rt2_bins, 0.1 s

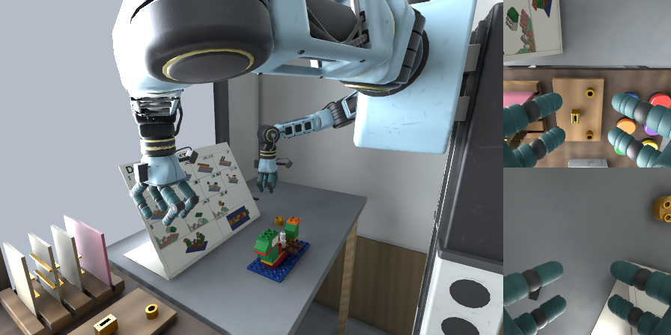R 461 -168 76, -1 0 -100, -30 95 0, 38, tips 19 -27 112, 19 27 112, -19 27 112, -19 -27 112. L 402 351 191, 0 0 -100, -100 1 0, 41, tips 19 28 113, 19 -28 113, -19 -28 113, -19 28 113. Base. Camera 11 646 421, 52 -81 -26, -84 -54 0

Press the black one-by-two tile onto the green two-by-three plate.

0 145 117 124 128 128 110 167 128 128 128 128 128 128 128 128 128 128 128 128 128 128 128 128 128 128 162 128 128 128 128 128 128 128 128 128 128 128 128 128 128 128
